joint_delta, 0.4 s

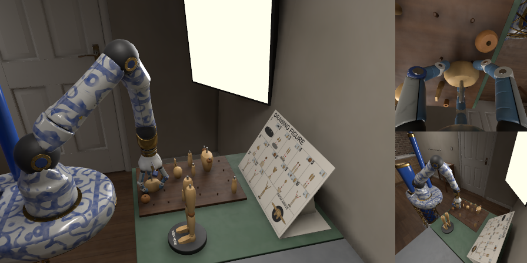R joints -21 46 20 122 -47 19 -77, 353 228 38, 0 0 -100, -92 38 0, 51, tips 0 -33 147, 30 17 147, -29 17 147. Torso joints 588. Base. Camera 334 -773 828, 18 85 -49, 98 -21 -2

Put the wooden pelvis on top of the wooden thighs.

R500500500500500500500480t500516494i480488491m521488491 B500500500
